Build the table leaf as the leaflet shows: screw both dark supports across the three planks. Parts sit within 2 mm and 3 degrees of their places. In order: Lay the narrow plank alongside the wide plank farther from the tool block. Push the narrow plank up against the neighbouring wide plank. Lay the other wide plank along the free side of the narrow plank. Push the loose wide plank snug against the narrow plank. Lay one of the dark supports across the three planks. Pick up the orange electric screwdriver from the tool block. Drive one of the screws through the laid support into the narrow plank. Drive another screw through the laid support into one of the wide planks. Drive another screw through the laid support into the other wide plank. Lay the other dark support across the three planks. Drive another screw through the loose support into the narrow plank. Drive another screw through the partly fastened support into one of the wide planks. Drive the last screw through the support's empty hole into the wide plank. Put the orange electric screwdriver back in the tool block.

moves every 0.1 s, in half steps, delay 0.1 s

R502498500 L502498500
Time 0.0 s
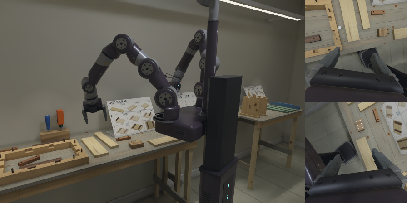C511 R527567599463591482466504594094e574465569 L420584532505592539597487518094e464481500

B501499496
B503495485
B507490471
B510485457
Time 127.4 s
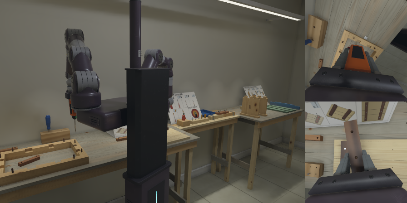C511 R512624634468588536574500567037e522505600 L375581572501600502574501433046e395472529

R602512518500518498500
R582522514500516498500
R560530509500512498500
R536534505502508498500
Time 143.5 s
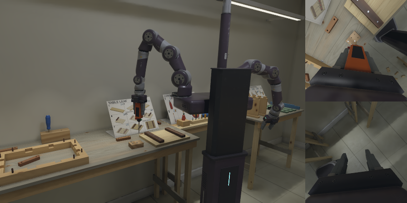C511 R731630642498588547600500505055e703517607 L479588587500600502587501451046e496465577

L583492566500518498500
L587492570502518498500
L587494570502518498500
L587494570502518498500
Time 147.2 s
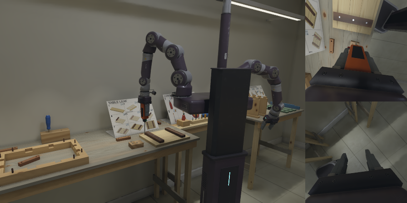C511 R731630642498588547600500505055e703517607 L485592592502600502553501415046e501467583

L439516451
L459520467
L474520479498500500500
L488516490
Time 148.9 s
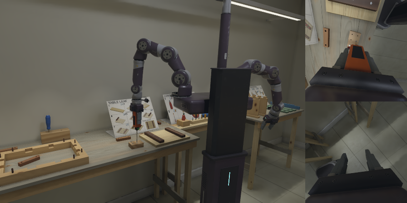C511 R731630642498588547600500505055e703517607 L474603583501600501553500415046e487478577

L500514500
hold
hold
L498506500
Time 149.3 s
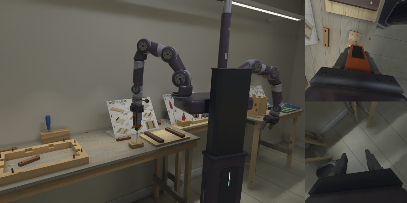C511 R731631642498588547600500505055e703517607 L474604583500600501553501415046e486479578

L500504500
L500496500
L498486500
L498476500
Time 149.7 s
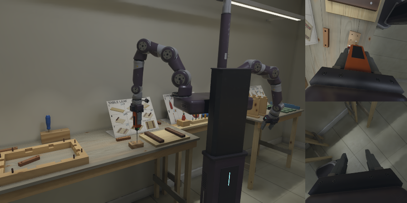C511 R731630642498588547600500505055e703517607 L474604583501600501553500415046e487478578

L500470498
L500466498
L500464500
L498460500
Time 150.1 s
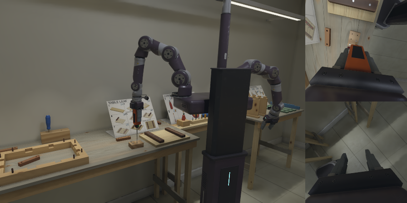C511 R731630642498588547600500505055e703517607 L474598583501600501553500415046e490474576

L498458500
L498462500
L500472500
L498484498
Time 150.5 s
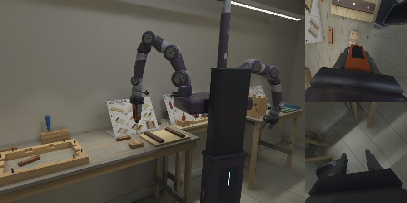C511 R731630642498588547600500505055e703517607 L474590584501600501553500415046e495467574

L498494498
hold
hold
hold
L508498506
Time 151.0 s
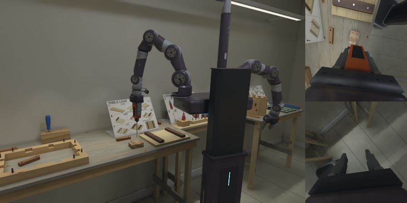C511 R731630642498588547600500505055e703517607 L474588583501600501553500415046e496466574

L520498514
L533496527
L545496539
L563496551500498500500
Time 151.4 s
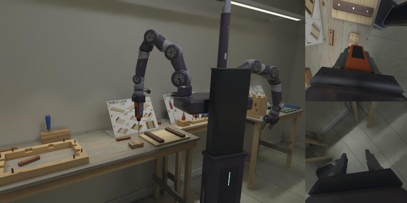C511 R731630642498588547600500505055e703517607 L478588587501600501553500415046e499465577

L577494560
L585494566
L587494568
L587494568
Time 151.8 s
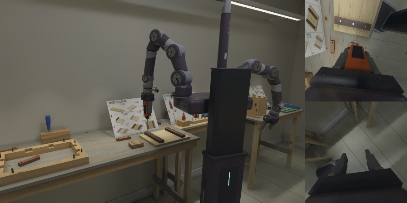C511 R731630642498588547600500505055e703517607 L494587600500600500554500416046e508463586

L587494570
L587494570
L587494570
L587494570
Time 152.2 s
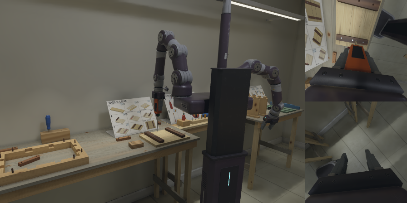C511 R731630642498588547600500505055e703517607 L513587615500600500554500416046e521463597

L587494570
L583496570
L581498566
L569504553
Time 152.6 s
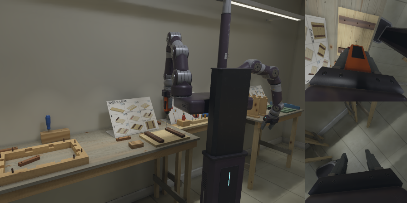C511 R731630642498588547600500505055e703517607 L531586630500600500554500416046e535465604

L555512543
L537516529
L522516516
L508514508
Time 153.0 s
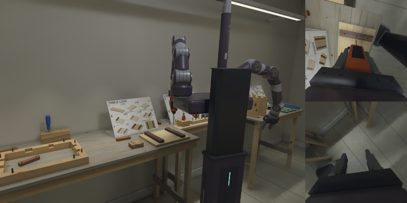C511 R731631642498588547600500505055e703517607 L544589640501600500554500416046e542469610

L502510502
L498504498
hold
hold
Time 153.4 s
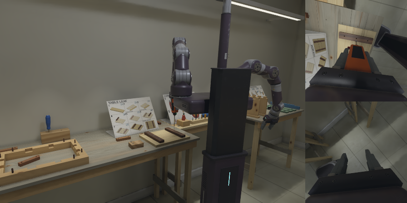C511 R731630642498588547600500505055e703517607 L545592641501600501554500416046e543471612

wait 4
L498498496
hold
hold
L498496498
hold
L500498498
hold
L502502500
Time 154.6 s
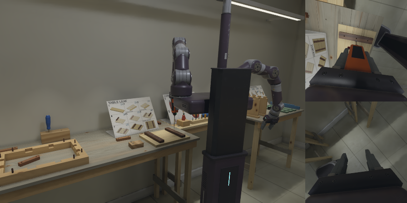C511 R731630642498588547600500505055e703517607 L545592641501600501554500416046e543471612

L502504500
L502506500500502500500
L502506500
L502506500
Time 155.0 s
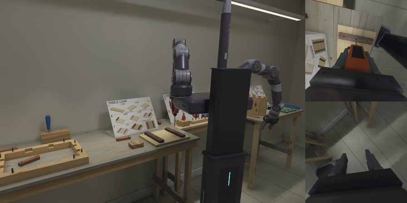C511 R731630642498588547600500505055e703517607 L546594642501600500553500415046e544472613

L500506500
L500506498
L498504498
L498504498
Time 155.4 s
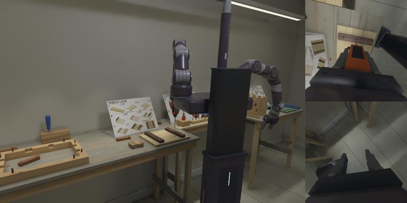C511 R731630642498588547600500505055e703517607 L546596642501600501553500415046e544474615

L498504498
L498506498
L498506498
L498506498
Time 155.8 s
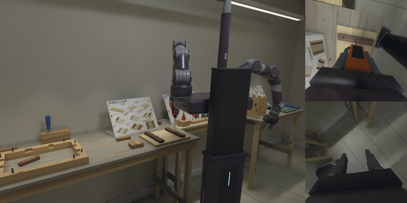C511 R731630642498588547600500505055e703517607 L546597642501600500553500415046e544475616

L500506498
hold
L498500498
hold
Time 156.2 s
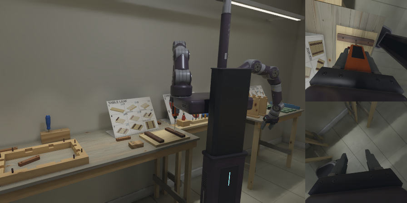C511 R731630642498588547600500505055e703517607 L546599642501600501553500415046e544477617

hold
hold
L498500498
L498506498
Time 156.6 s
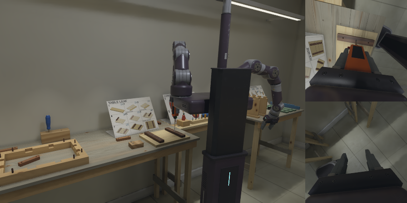C511 R731630642498588547600500505055e703517607 L546599642501600501553500415046e544477617

L498510498
L498510498
L500514496
L500516496
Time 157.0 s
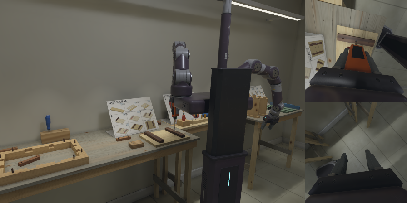C511 R731630642498588547600500505055e703517607 L546600642501600501554501416046e544478618

hold
L498518496
hold
hold
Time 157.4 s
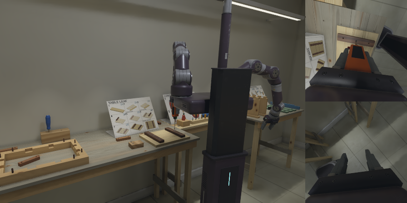C511 R731631642498588547600500505055e703517607 L546601642501600501554501416046e544478618

L498514498
hold
L498516496
hold
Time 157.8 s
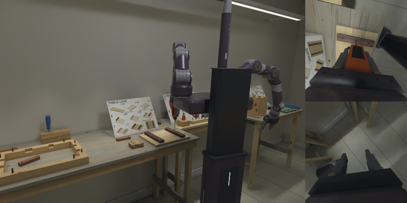C511 R731630642498588547600500505055e703517607 L546601642501600501554500416046e544479618

L498518498
hold
hold
hold
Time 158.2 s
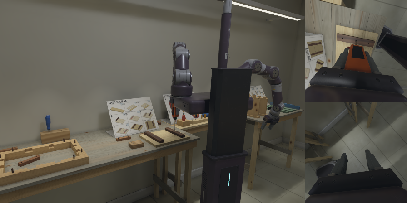C511 R731630642498588547600500505055e703517607 L546601642501600501554500416046e544479618

L498518498
hold
hold
hold
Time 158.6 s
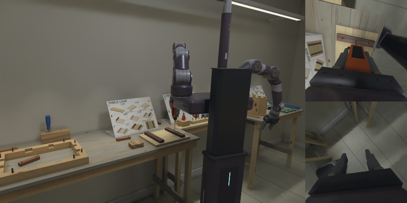C511 R731630642498588547600500505055e703517607 L546602642501600501554500416046e544479619

L498516498
L498518498
hold
hold
